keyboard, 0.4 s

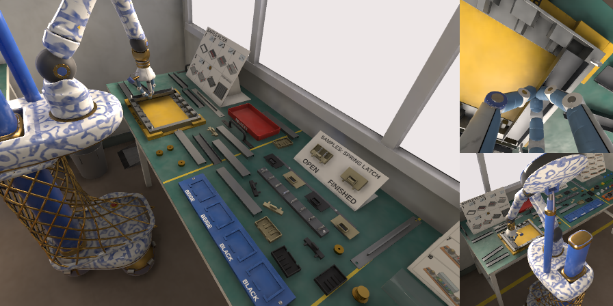R -360 634 1134, 2 100 1, -53 0 85, 0, tips 0 -9 146, 5 3 146, -5 3 146. Base. Camera 677, 4 66 75, 100 -6 0

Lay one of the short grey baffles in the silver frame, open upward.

> f12 s1 z15
